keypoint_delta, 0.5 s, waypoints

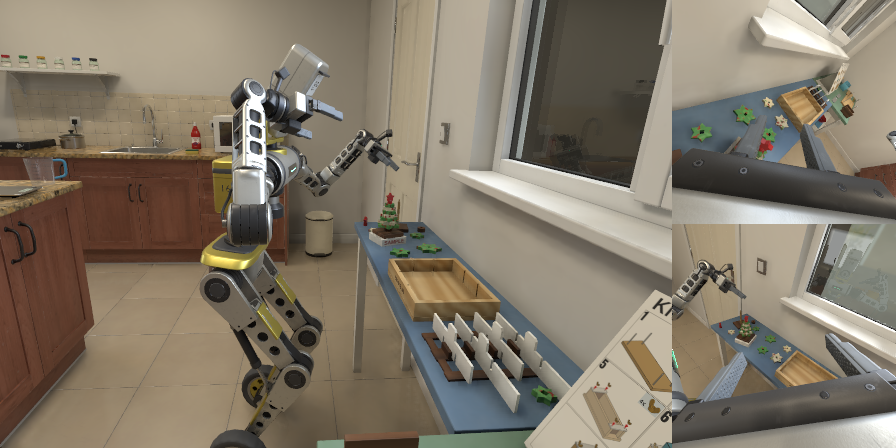R -34 41 1020, 75 29 59, 66 -42 -63, 110. L 220 201 1514, 47 42 -78, -67 -41 -62, 48. Base. Camera 1276, 1 28 96, 100 -3 0

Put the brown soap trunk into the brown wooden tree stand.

R500500500 L538558487576561575510553615 B500500500
